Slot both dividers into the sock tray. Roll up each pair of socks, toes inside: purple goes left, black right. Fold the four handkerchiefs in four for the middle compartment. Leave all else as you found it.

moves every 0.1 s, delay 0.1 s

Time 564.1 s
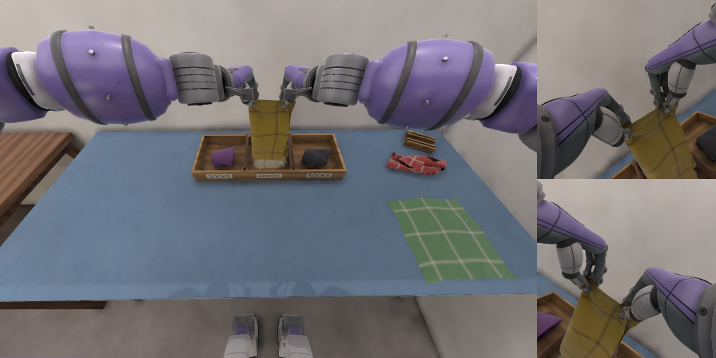C554 R511570369476590537484459590000t515540625i520552626m503549626r487547621e593530293 L489570369524590536482541410000t516458623i521445625m504446624r488449622e407525295 E500554

R500520513502500500500 L500520513503500500500
R500521513503500500500 L500520514503500500500
R500520514503500500500 L500520514503500499500
R501518515502501500500e492511503 L500519514e508512504
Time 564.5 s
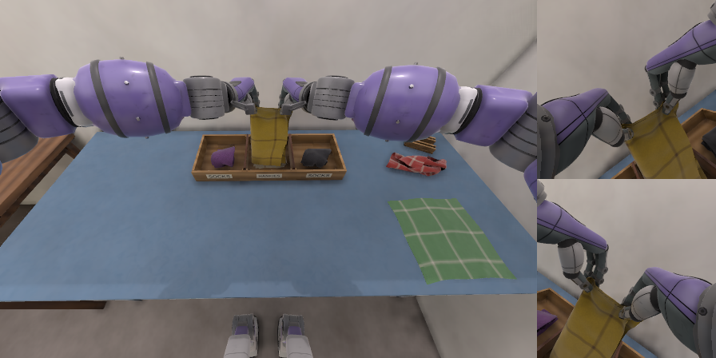C554 R511579375476589540484456588000t515540625i520552626m503549626r487547621e590536295 L489579375525588540482544412000t516458623i521445625m504446624r488449622e410532296 E500554

R500518515502500500500e491510504 L500518515502500500500
R500520515502500500500e491512503 L500519515
R501520514502500500500e491514503 L500519515502500500500
R500517515503500500500e490513503 L500517515503500500500
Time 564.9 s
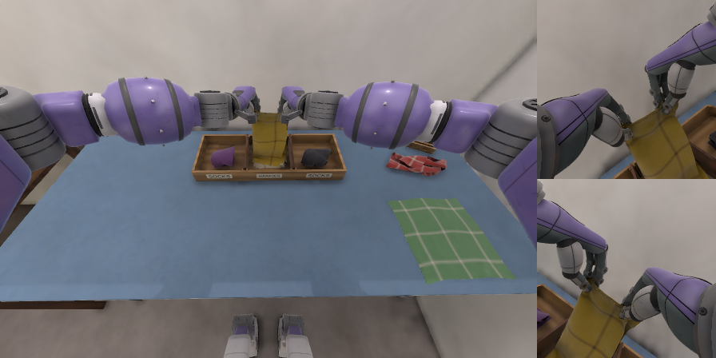C554 R511587381476588542484454587000t515540625i520552626m503549626r487547621e587540296 L489586381525588541482546413000t516458623i521445625m504446624r488449622e413536298 E500554

R500519515 L500520515
R500518515502500500500 L500519515502500500500
R500519515502500500500 L500518515502500500500
R500519515502500500500 L500518515502499500500
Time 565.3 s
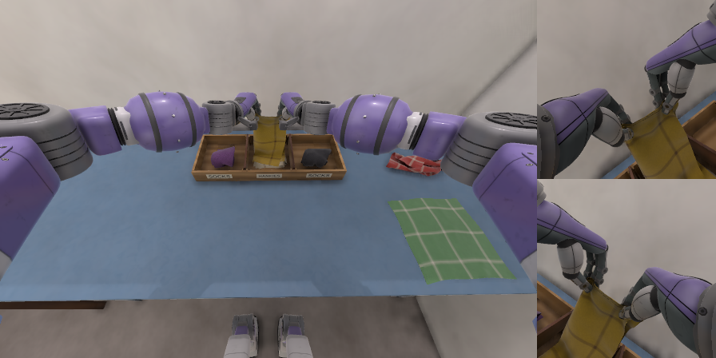C554 R511596389476586545483451586000t515540626i520552626m503549626r487547621e581547297 L489596389525586544482549415000t516458623i521445625m504446624r488449622e419544299 E500554

R500518515503500500500 L500518515502499500500
R500518515 L500519514503500500500
R500518514502501500500 L500518514
R500516513 L500516513502500500500
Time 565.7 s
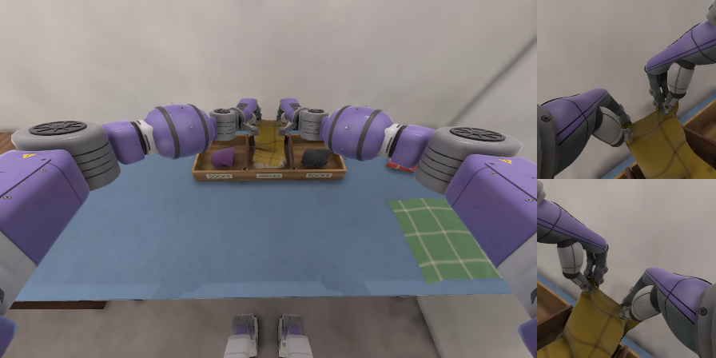C554 R511602395476585547483449584000t515540626i520552626m503549626r487547621e575552298 L489603395524585547482551416000t516458623i521445625m504446624r488449622e424550300 E500554

R500512510502500501500 L500512510
R500508507 L500509507
R501504503
L500501501
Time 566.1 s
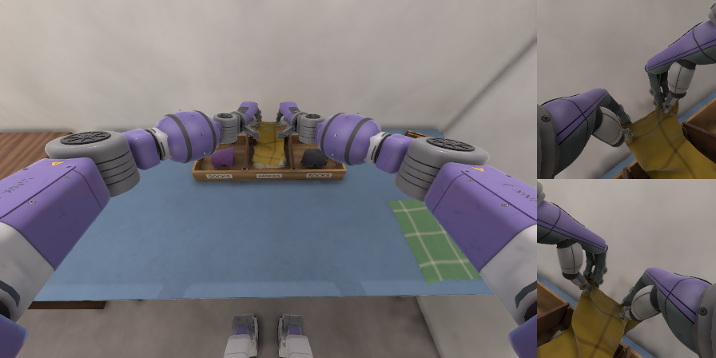C554 R511607399476584549484447583000t514540626i520552626m503549626r487547621e570557298 L489607399524584548482552417000t516458623i521445625m504446624r488449622e430555300 E500554

R500500500
hold
hold
hold
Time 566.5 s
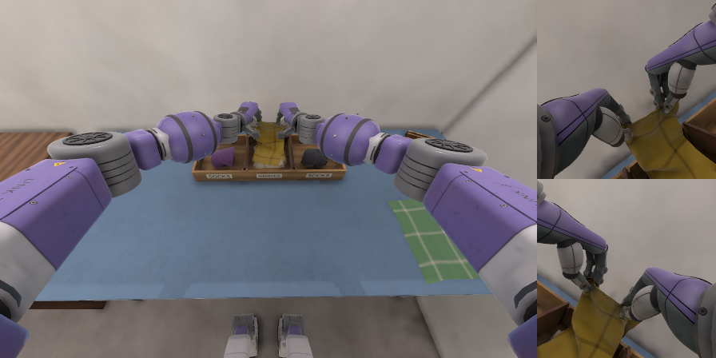C554 R511608399476584549484447583000t515540626i520552626m503549626r487547621e569558298 L490608399524584548482552417000t516458623i521445625m504446624r488449622e430555300 E500554

R500500499 L500501499
R500504497 L499504497501500500500
R500509495 L499509495e498507496
R499515491501501499500e501510495 L499515492501500499500e498511494
R500518489 L499518490501500499500
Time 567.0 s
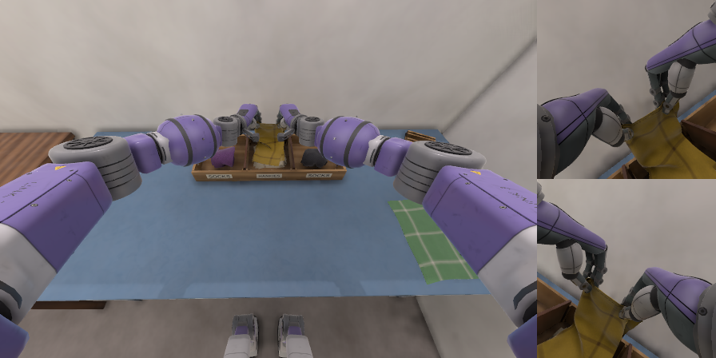C554 R511610397476584549484447583000t515540626i520552626m503549626r487547621e570560296 L489610397525584549482553417000t516458623i521445625m504446624r488449622e429558298 E500554

R500520488 L499519489501500500500
R500519488501501500500 L499518489501501500500
R500520488 L499519489
R499519488 L499519490
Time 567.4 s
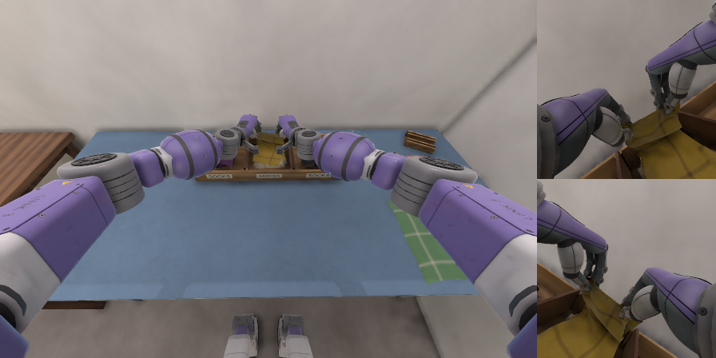C554 R511619392477583550485446583000t515540626i520552626m503549626r487547621e570568292 L489619392526583549482554418000t516458623i521445625m504446624r488449622e428566294 E500554

R499519488500501500500 L500519491
R500519488 L500520491500501500500
R500520489 L499520491
R500520491499501500500e495509494 L500520492500501500500
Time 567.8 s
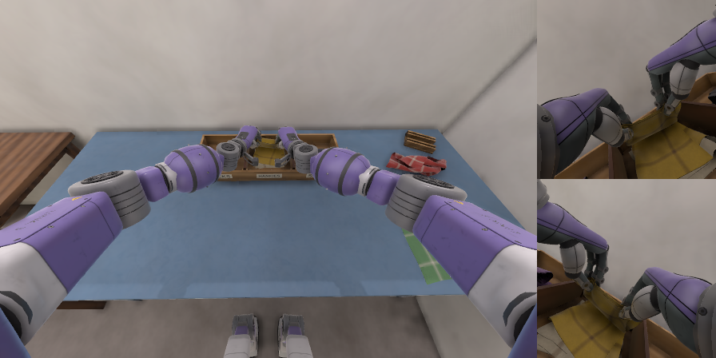C554 R510627387478583551486446583000t515540626i520552626m503549626r487547621e569574288 L489627388526583549481554418000t516458623i521445625m504446624r488449622e430573290 E500554

R500519493 L500520494499501500500
R500518494 L500518495
R500515494499500500500 L500514496e505507497
R500509496 L500509498e503503499
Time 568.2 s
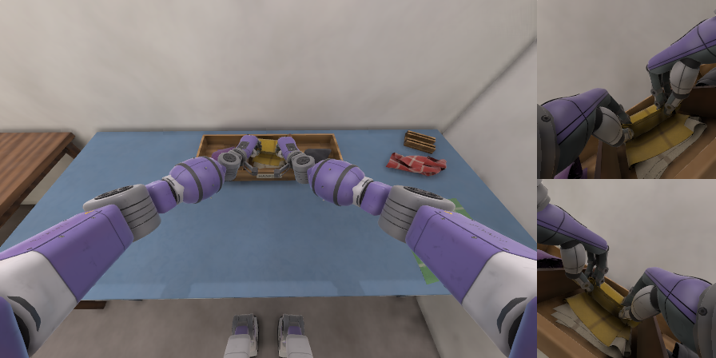C554 R510635384478584550486447583000t515540626i520552626m503549626r487547621e567577286 L489635386527584548480554418000t516458623i521445625m504446624r488449622e433577287 E500554

L500504499e503502499
Le501501499
R500500500
hold
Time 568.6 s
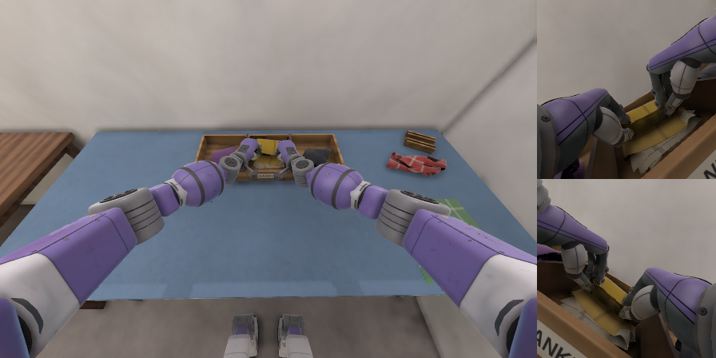C554 R510637383478584550487447584000t515540626i520552626m503549626r487547621e566579285 L489637385527583548480554418000t516458623i521445625m504446624r488449622e434578286 E500554

hold
R500502498499501500500 L500502498498501501500
R500505496497501500500t503524490 L499505496496501501500
R500504496497500500500t502518493i500490496m501496497r500503501 L499504496t501490496i499508497m501501500r500498500
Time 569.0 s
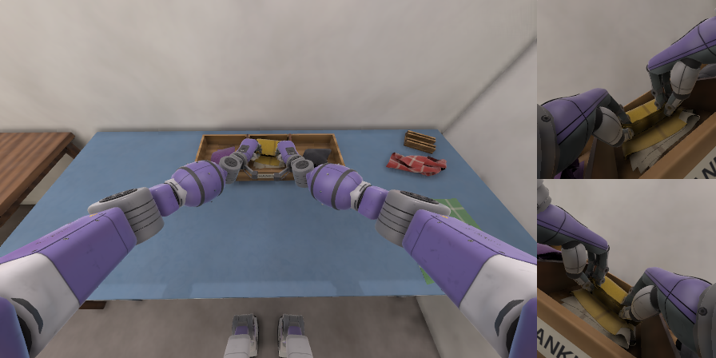C554 R510638382478584549487447584000t515540626i520552626m503549626r487547621e566579285 L489638385526584547480553417000t516458623i521445625m504446624r488449622e433577287 E500554

R501501498498500500500t501509497i501495498m501499498 L499501498498500500500t500500499i500501499m500498501r500494500
R501500498498500500500t500497499i501505500m500508499r500508500 L500500499497500500500t499508501i500495500m500494501r500491500
R501499499498500500500t500502499i500502500m500503500r500504500 L500499499i500496500m500495501r500494500
R500499499498500500500t500498498i500508499m500507500r500508500 L500499498498500500500t499511502i500492501m500493501r500493500
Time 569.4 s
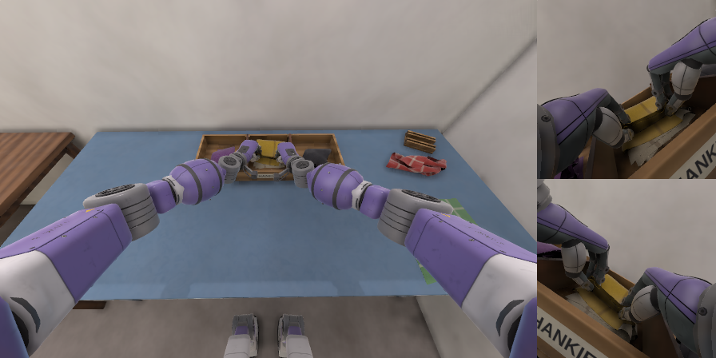C554 R510639381479586546487451586000t515538625i521551626m504551625r487551622e567578286 L489639384526586543479549415001t515460623i521444625m504443624r488444622e432575288 E500554

R499499498497500501500t501501499i500507499m500501500r500502500 L501498498497500500500t500505501i500496500m500497500r500496500
R500497496494500501500t501495499i500511497m500506500r500506500 L501496496494500500500t500505500i500495500m500496500r500495500
R501495494490499500500t500497500i500504500m500502500r500502500 L502496493490500501500t500502500i500498500m500498500r500498500
R501494493488499500500t500492500i500506501m500507500r500507500 L501495492488500501500t500504500i500497500m500496500r500496500
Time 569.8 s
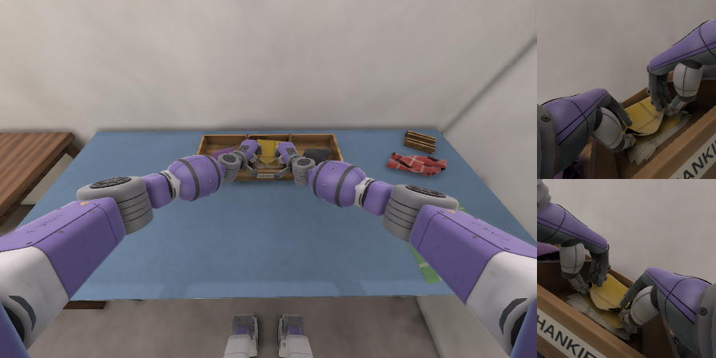C554 R510638379478589539488457590008t515536624i521560624m504558625r487558622e570573289 L489638382526589537479543412018t515470624i521436625m504437625r488436622e429568293 E500554

R501494492488500500500t500495500i500502501m500504500 L500494491488500501500i500498500
R501488492491500500500t500493500i500506500m500508500r500508500 L500488492491499500500t500503500i500497500r500497500
R500482494496499500500t500497500i500502500m500503500r500503500e512480507 L500482493m500498500r500498500
R501479496500499500500t500496500i500504500m500504500r500504500e513484504 L500479494500499500500
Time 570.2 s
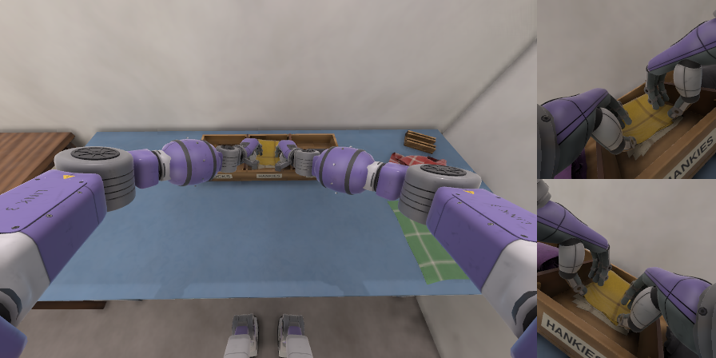C554 R511634375477594526487470595021t515529624i521565625m504565625r487566622e575564293 L489634378525594524480530407025t514473624i521433625m504433625r488433622e426558297 E500554

R502477496502499500500 L500477494502499500500t501502500i500499500r500499500
R504478493502499500500t500497500m500502500 L497477492503500500500m500499500
R507479490503499500500i500502500m500502500r500502500 L495480488503500500500i500499500m500499500r500499500
R509481487503499500500 L494481486502499500500t500501500i500499500e481489494
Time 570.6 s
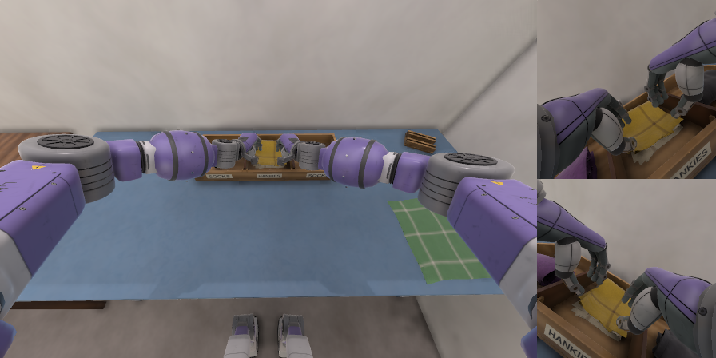C554 R512624373477593528486468594027t515526624i521568625m504568625r487568622e582559291 L488624374525593527481532407028t515475624i521432625m504432625r488431622e418553296 E500554

R508483487502499500500t500498500 L494482486502499500500t500501500i500499500m500499500r500499500e483489494
R507483489502499500500m500501500 L494483487503500500500i500499500e484492493
R507485490502500500500i500501500r500501500 L494485488t500501500m500499500r500499500
R506488492502500501500 L495488491501500500500
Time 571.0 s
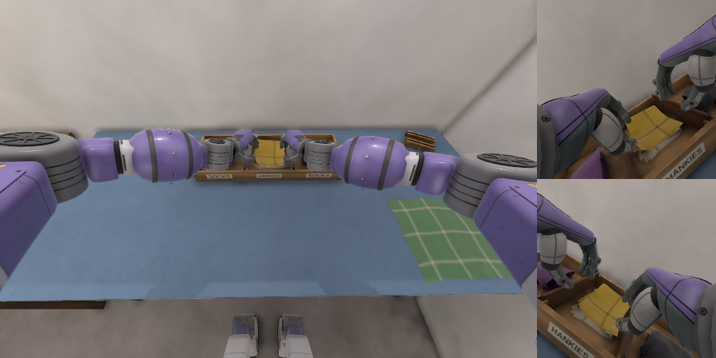C554 R516616368477592532485464592030t515524624i521569625m504569625r487570622e590557288 L485616368524592531482536409030t515476624i521431625m504431625r488430622e411549293 E500554

R504492494 L497491494501500500500
R502496497501499500500 L499496497
hold
hold
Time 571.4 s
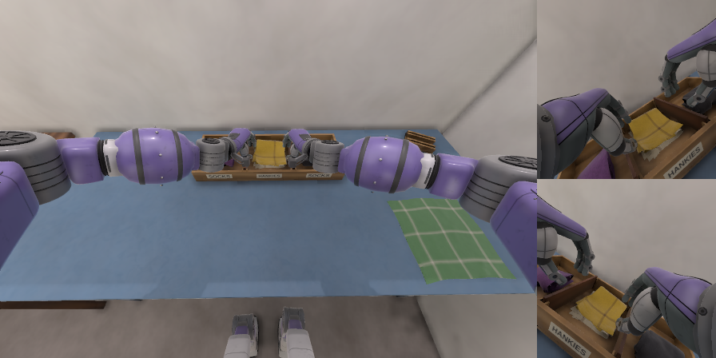C554 R517613366476591534484462591031t515524624i521570625m504570625r487571622e592556287 L484613366524591532482537409031t515476624i521431625m504430625r488430622e409549292 E500554

hold
hold
B498498500
B495495500
R501500499 B492492500
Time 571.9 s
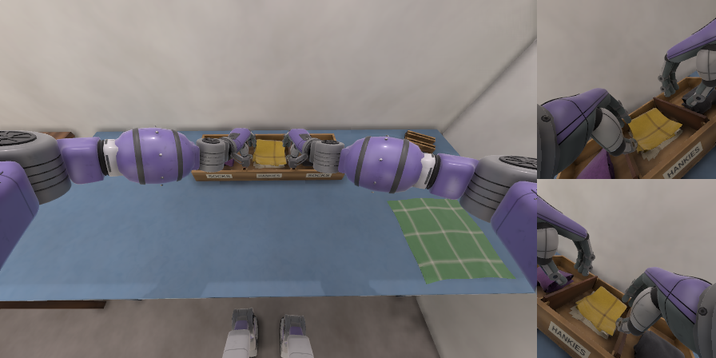C554 R517613366476591533484462591031t515524624i521570625m504570625r487571622e593556286 L484613366525591532482537409031t515476624i521431625m504430625r488430622e409548292 E500554

B489488500
B486484500
B483481500
B480479500
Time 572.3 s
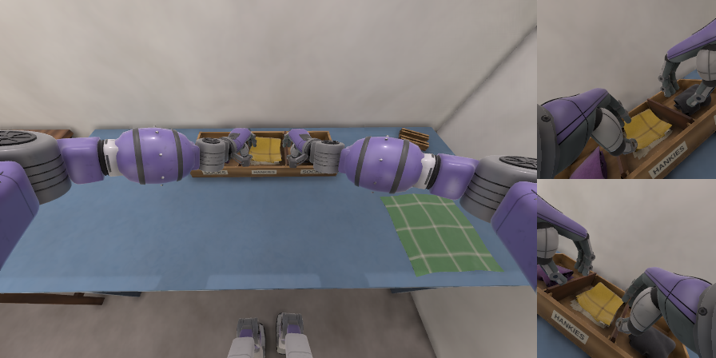C554 R517613366476591534484462591031t515524624i521570625m504570625r487571622e592556286 L484613366525591532482537409031t515476624i521431625m504430625r488430622e409549292 E500554

B477476500
B474473500
B473470500
B471468500
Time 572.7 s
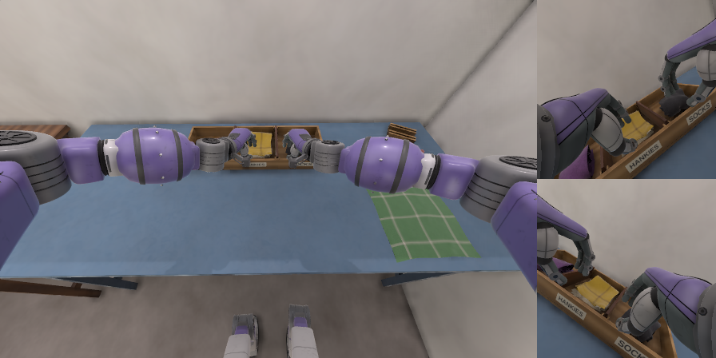C554 R517613366476591534484462591031t515524624i521570625m504570625r487571622e592556287 L484613366525591532482537409031t515476624i521431625m504430625r488430622e409549292 E500554

B469466500
B467464500
B466464500
B465463500
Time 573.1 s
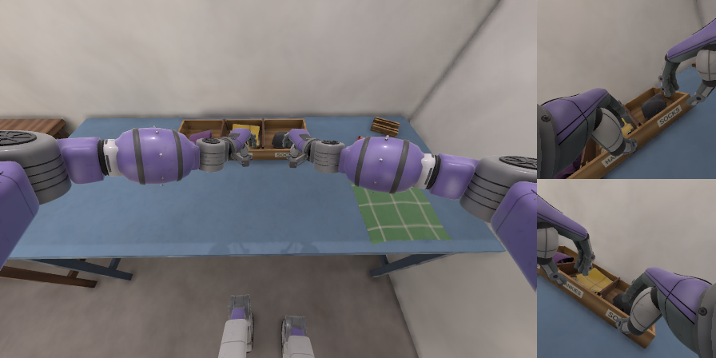C554 R517613366476591534484462591031t515524624i521570625m504570625r487571622e592556286 L484613366524591532482537409031t515476624i521431625m504430625r488430622e409549292 E500554

B465462500
B464461500
B464462499
B465462499
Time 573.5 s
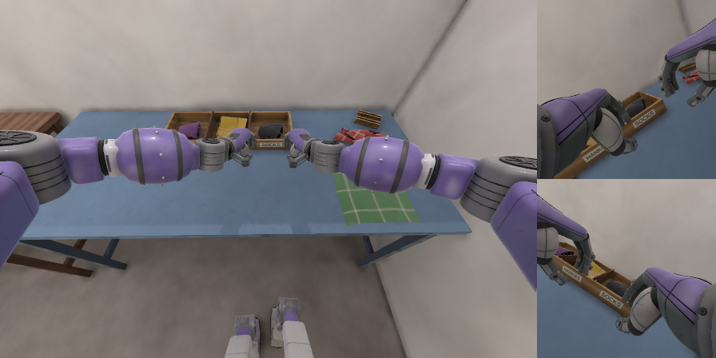C554 R517613366476591534484462591031t515524624i521570625m504570625r487571622e592556287 L484613366524591532482537409031t515476624i521431625m504430625r488430622e408549292 E500554

B466462500
L500500500 B466463500
B467465500
B469467500
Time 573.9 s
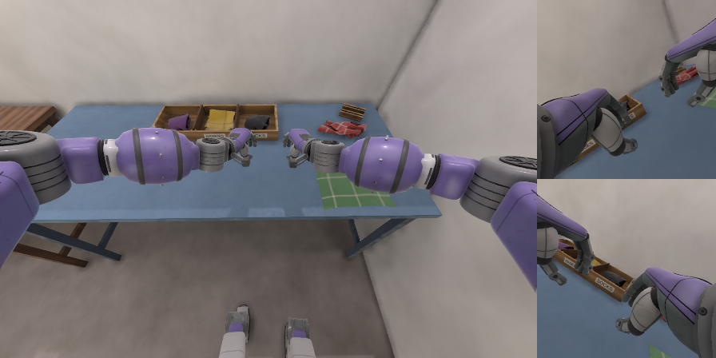C554 R517613366476591534484462591031t515524624i521570625m504570625r487571622e592556287 L484613366524591532482537409031t515476624i521431625m504430625r488430622e408549292 E500554

B470468500
B473470500
B475473500
B478476500
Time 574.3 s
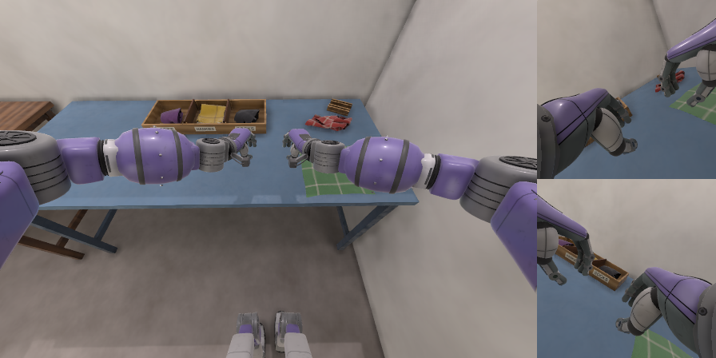C554 R517613366476591534484462591031t515524624i521570625m504570625r487571622e592556287 L484613366524591532482537409031t515476624i521431625m504430625r488430622e408549292 E500554

B480479500
B482481500
B486484500
B489487500
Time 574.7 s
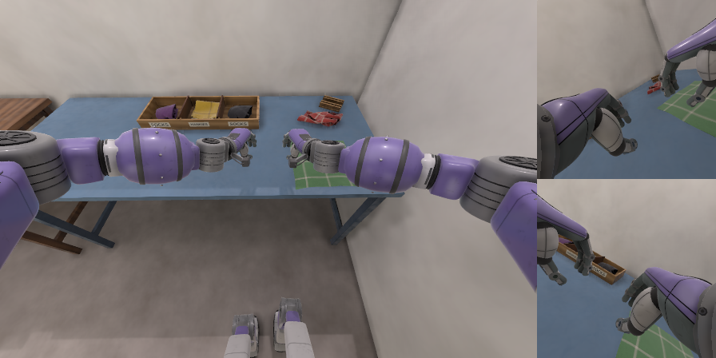C554 R517613366476591534484462591031t515524624i521570625m504570625r487571622e591556288 L484613366524591532482537409031t515476624i521431625m504430625r488430622e408549293 E500554

B492491500
B495495500
hold
hold
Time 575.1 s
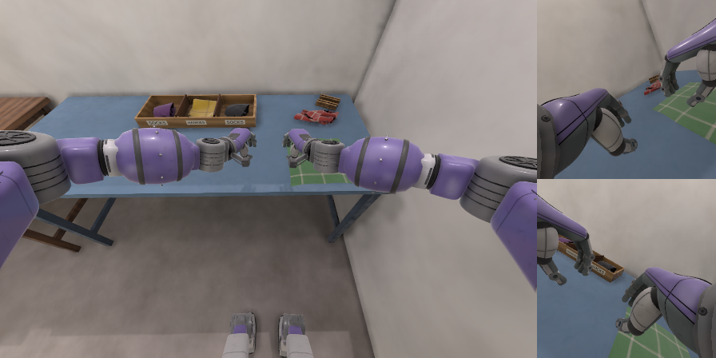C554 R517613366476591534484462591031t515524624i521570625m504570625r487571622e592556287 L484613366524591532482537409031t515476624i521431625m504430625r488430622e409549292 E500554

hold
hold
hold
R502502502499500499500t500498500i500502500m500502500r500502500 L499501498501499500500i500499500
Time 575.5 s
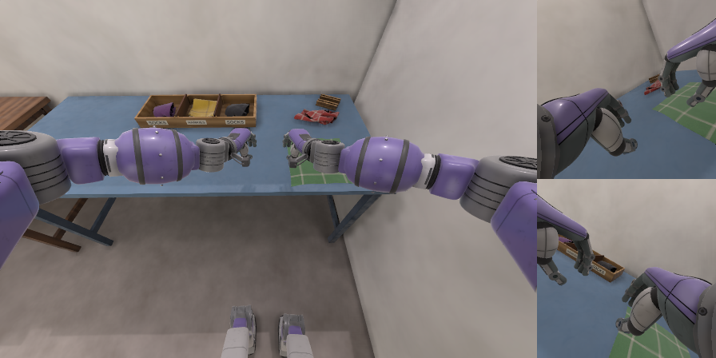C554 R517613366476591534484462591031t515524624i521570625m504570625r487571622e592556286 L484613366524591532482537409031t515476624i521431625m504430625r488430622e409549292 E500554

R504505505498501499500t500496500i500503500m500504500r500503500 L497502496502499500500t500501500m500499500r500499500
R506507507497502498500t500496500i500504500m500505500r500504500 L494503494502499501500
R508508508496502497500m500503500 L493503493503498501500t500502500i500499500m500499500r500499500
R509508509496502497500t500495500i500505500m500504500r501505500 L493504492504498501500t500501500
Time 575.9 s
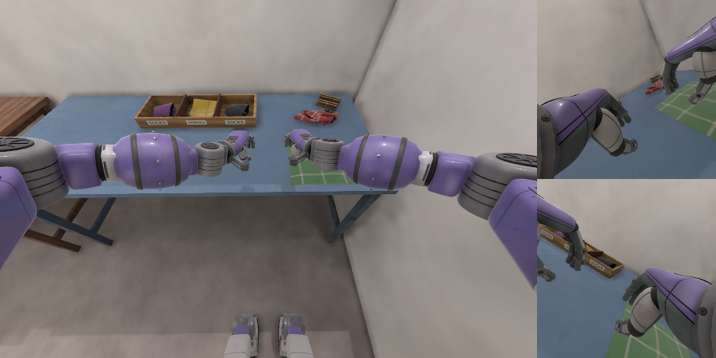C554 R520616368480593530485467593039t515520624i521574625m504574625r487575622e591555288 L482614364523591536483540410033t515477624i521429625m504429625r488429622e407551290 E500554

R509509509496502497500t500497500i500503500r501503500 L494505491504498501500t500501500i500499500m500499500r500499500
R508509509496502497500t500494500i500506500m500506500r500506500 L493504492503497501500
R508509509496502497500t500497500i500502500m500502500r500502500 L493504492503497501500t500501500i500499500m500499500r500499500
R509510509496502497500t500493500i500506500m500506500r500506500 L494504492504498501500m500499500
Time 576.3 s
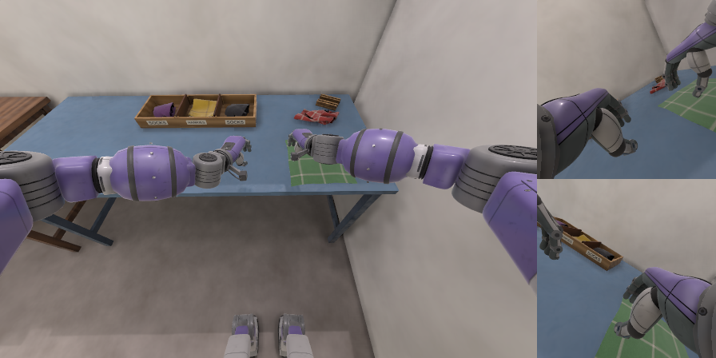C554 R524620372485596525487473595050t514515624i521579625m504580625r488580622e588554291 L479616360520589541486544411035t515478624i521428625m504428625r488428622e404554286 E500554

R509510509496503497500t501498500i500502500m500502500r500502500 L494504492504498501500t500502500i500499500m500499500r500499500
R508509509496503497500t501493500i500507500m500507500r500507500 L493504492503498501500
R508509508496502497500t500498500i500502500m500502500r500502500 L493504492503498500500i500499500m500499500r500498500
R508509508496502497500t500493500i500506500m500506500r500506500 L493504492504498500500
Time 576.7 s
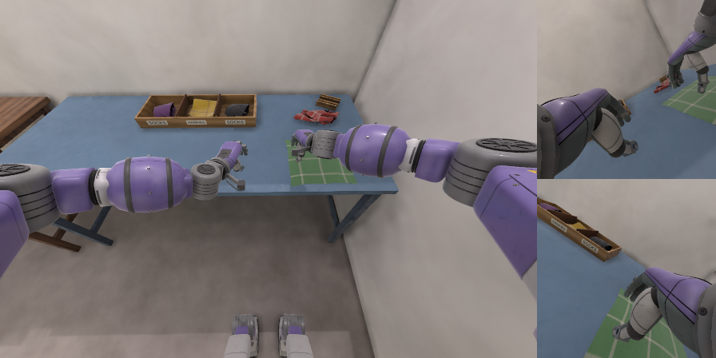C554 R528625375490598519489480597061t515509624i521585625m504585625r488586622e585553293 L476617357518587547488549414037t515479624i521427625m504427625r487427622e402557283 E500554

R509509509496502497500t500499500i500501500m500501500r500501500 L494504492504498501500t500501500i500499500m500499500
R508509509496502497500t500494500i500506500m500506500r500506500 L494504492503498501500e498503496
R508509509496502497500t500499500i500501500m500501500r500502500 L494504492503498501500t500501500i500498500m500499500r500499499
R508510509496502496500t500493500i500506500m500506500r500506500 L493504492503497501500t500501500
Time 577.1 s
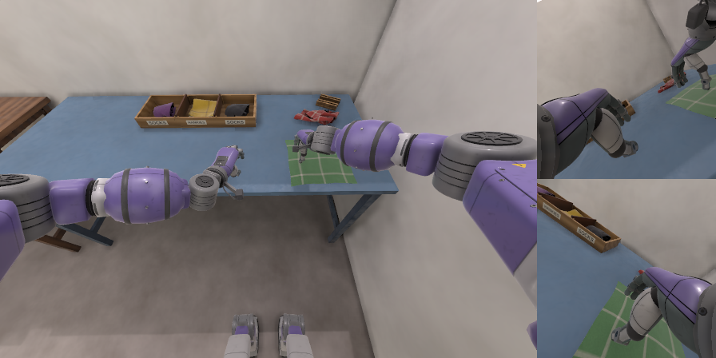C554 R532629379494599513491487599070t515504624i521589625m504589625r488590622e580552296 L473619354515584552490553416039t515480624i521426625m504426625r487425622e401559281 E500554

R508510509496502496500t500498500i500501500m500501500r500501500 L493505491504497501500t500502500m500498500r500499500
R507510508496502497500t500494500i500506500m500507500r500506500 L494505489504498501500m500499500
R507511506496502498500t500499500i500502500m500502500r500502500e486500506 L492507486505498501500i500499500m500499500r500499500
R506512505497502499500t500494500i500507500m500507500r500507500e487502504 L489511480507496501500m500499500
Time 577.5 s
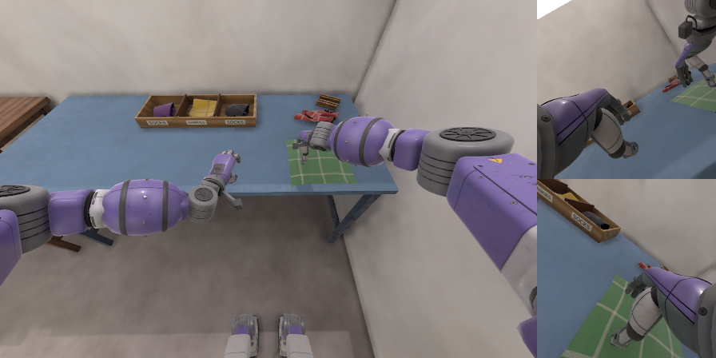C554 R535633382499600507493493600079t515500624i521594625m503594625r487595622e575552298 L470621350512581557492558419042t515482624i521425625m504425625r487424622e400562278 E500554

R504512505498501499500t500498500i500502500m501502500r500502500e488505502 L488515475509495501500t500501500i500499500r500498500
R504514503498500500500t500493500i500506500m501506500r500506499e488507501 L488516472510495502500m500499500r500499500
R504513503498500500500t500498500i500502500m500502500r500502499 L488515472510495502500t500502500i500499500m500499500r500499500
R503513503498501500500t500495500i500505500m500505500r500505500 L489515473509495501500r500499500
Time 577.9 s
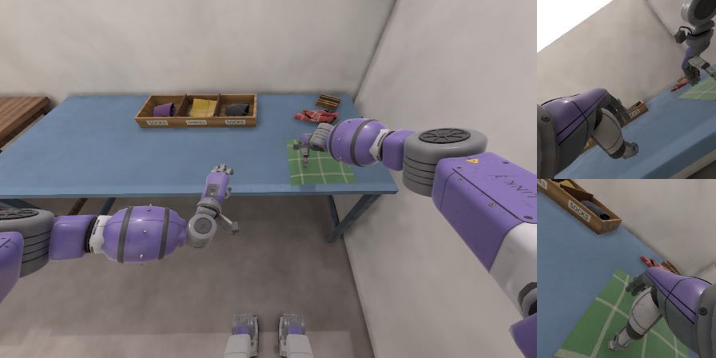C554 R537639384500600503495497600092t515493624i521601626m504600626r487600621e568555300 L464627338505572569497569428044t514483624i521424625m504423625r487423621e399570270 E500554

R502513502t500498500i500502500m500503500r500503500 L490515475508496501500i500499500m500499500e504514489
R502509502499501500500t500497500i500503500m500503500r500503500 L492510482507497501500
R502506502 L495507488505497501500
L498505493
